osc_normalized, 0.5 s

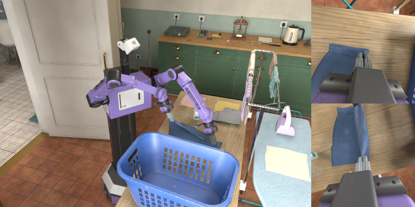R 378 192 985, 38 25 -89, 55 -83 0, 3. L 637 358 903, 39 13 -91, 51 -85 9, 7. Base. Camera 1614 -614 2032, -75 41 -53, 48 88 -1

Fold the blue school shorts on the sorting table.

[0.018, -0.035, -0.002, 0.001, 0.000, -0.024, 1.00, 0.031, -0.059, -0.001, -0.001, -0.008, -0.017, 0.83, -0.001, 0.000, 0.041]
